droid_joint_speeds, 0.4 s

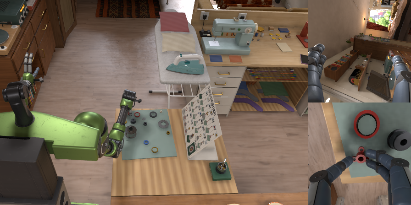R joints 12 26 88 13 -75 162, 670 -327 778, 0 0 -100, -99 -11 0, 24, tips 0 -21 145, 12 20 146, -12 20 146. L joints 0 18 138 0 -87 0, 643 221 1176, 95 0 32, 32 0 -95, 126, tips 0 75 145, 12 -74 147, -12 -74 147. Torso joints 476. Base. Camera -622 -440 2203, 70 -3 -71, 3 -100 7

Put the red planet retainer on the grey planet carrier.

[0.00, 0.00, 0.00, 0.00, 0.00, 0.00, 0.88, 0.000, 0.009, 0.000, 0.000, -0.012, 0.000, 0.000, -0.009, 0.000, 0.00, 0.00, 0.00, 0.00, 0.00, 0.00, 0.00, 0.000, 0.000, 0.000, 0.000, 0.000, 0.000, 0.000, 0.000, 0.000, 0.000, 0.000, 0.000, 0.000]
